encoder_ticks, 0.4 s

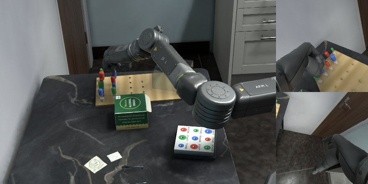R joints 152 39 -83 98 -89 97 -121, 564 -148 237, 0 0 -100, 100 0 0, 96, tips 15 -12 123, 21 106 124, 4 106 125, -13 107 122, -28 104 102. L joints 126 54 -89 91 58 -57 54, 750 298 78, 34 -6 -94, -94 -11 -33, 0, tips 22 -44 80, 17 -47 124, 6 -44 75, -10 -40 66, -22 -39 60. Torso joints 41. Camera 63 1330 796, 42 -73 -55, -88 -47 -5
3780,2486,1109,3162,1033,3155,676,96,15,-12,123,21,106,124,4,106,125,-13,107,122,-28,104,102,3481,2667,1037,3088,2702,1402,2664,0,22,-44,80,17,-47,124,6,-44,75,-10,-40,66,-22,-39,60,41

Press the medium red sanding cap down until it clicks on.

3779,2486,1108,3162,1033,3155,676,96,15,-12,123,21,106,124,4,106,125,-13,107,122,-28,104,102,3474,2669,1036,3091,2695,1406,2669,0,22,-45,81,17,-48,124,6,-44,74,-10,-40,67,-23,-39,60,41
